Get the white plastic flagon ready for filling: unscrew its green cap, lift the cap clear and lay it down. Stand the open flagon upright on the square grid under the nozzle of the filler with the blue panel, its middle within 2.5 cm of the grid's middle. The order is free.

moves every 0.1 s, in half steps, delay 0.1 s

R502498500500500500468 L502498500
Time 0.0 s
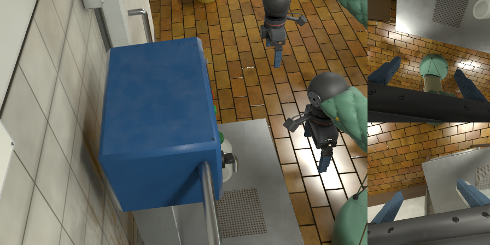C547 R558732532500600500508500400110e613698644 L568723416500600500492500600110e644690318

R498502492500504500500 L498506509499500504500
R492508481500510500500 L489522523500500508500
R484516465500518500500 L477542542499500515500
R476524450500526500500 L466558557499502521500
R472526443500532500500 L460566567498502527500e452498530
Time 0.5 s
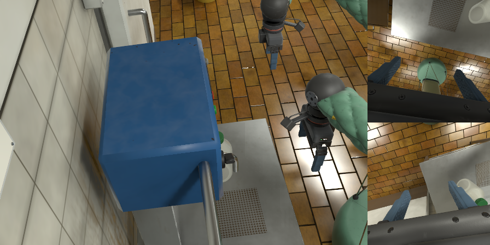C547 R554736525500600500496500400078e608696638 L563731423491600499492500600110e639690320

R472526443500532502500 L461570569498500527500e450496532
R472524443500532502500 L463568572501500529500e447496537
R475524444498532500500 L463566572501502529500
R473522447498532500500e461486446 L463568572499502529500
R474522449500532500500 L462568573499502531500
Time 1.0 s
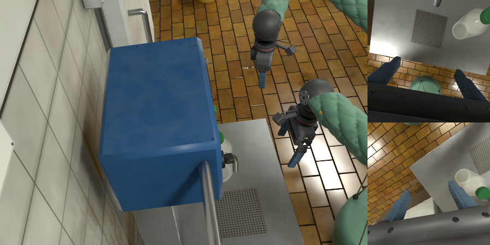C547 R546743511501600500468500405078e598692626 L552750441467594498493500600110e626689330

R476520450500532502500 L462568575499502533500
R476520452500532502500 L462566573499502533500e428504562
R479518456499532502500 L462566573498500533500e424506569
R480516459498532500500 L461562571498500535500e422514572
R483516461500532500500 L463562572498502537500e421524574
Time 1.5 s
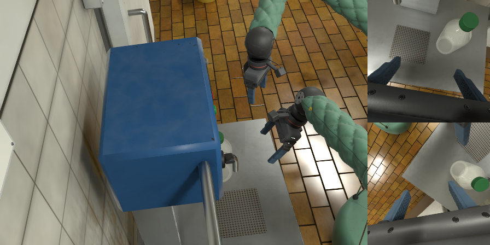C547 R540749499500600500442500419078e591688614 L542768460442581496494500600110e609689346

R484516465500532500500 L462558566499502539500e423530574
R486514468500532500500 L464552558499502539500e427536573
R489514472499532502500 L467548551499502539500e432542569
R491514478500532502500 L471538542498502537500e440544561
R494514481500532500500 L473534535497502540500e444548558
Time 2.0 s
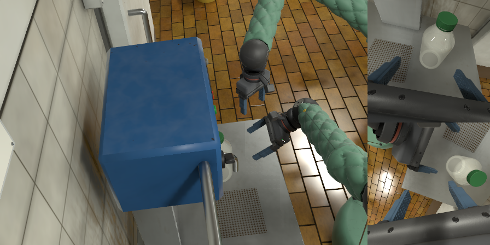C547 R536753491500600500423500436078e588686607 L533780473420560497495500600110e595694360

R496508484500528500500 L477524524498502535500e456540547
R498508490500524500500 L483518516499502531500
R501504494500520500500 L487508507500500525500
R501504496500514500500 L493504504500500516500
R503500497500508502500 L496500499500500510500
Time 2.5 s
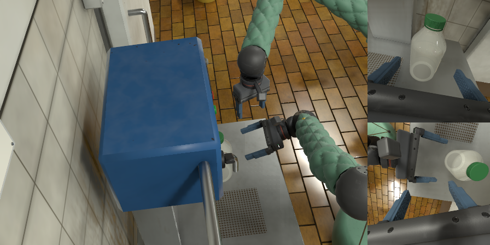C547 R534756489501600500410501456078e587684603 L527786479407536497497500600110e585703372

hold
hold
hold
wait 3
R503494497 L503494497
hold
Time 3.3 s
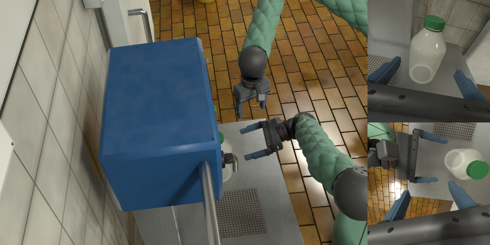C547 R535756489500600500410500457078e587684603 L527786478406534497497500600110e584704372

hold
hold
L487510497e494510501
L468524495e489522505
L453538492e484536504
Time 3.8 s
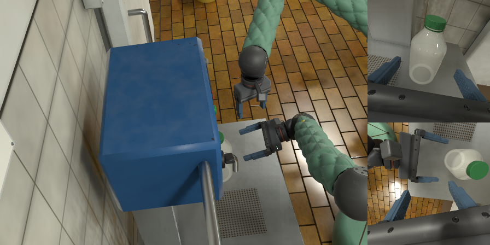C547 R535756489500600500410500457078e587684603 L524788478406534497497500600110e584705372

L444546490e482544502
L434542491e482542504
L429530494e483536508
L437520496e486530509
L450514497e488526509
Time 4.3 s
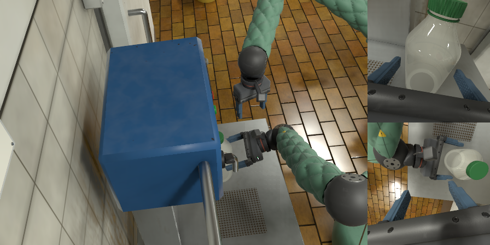C547 R535756489500600500410500457078e587684603 L507798477406534497496500600110e580712373

L467510498e490522509
L481506496
L491502498
L496498499
hold
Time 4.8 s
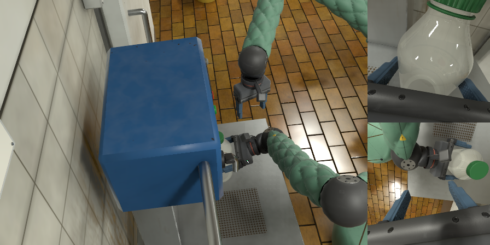C547 R535756489500600500410500457078e587684603 L501800476406534497497500600110e579714374

hold
L501498498500500500481
hold
hold
hold
hold
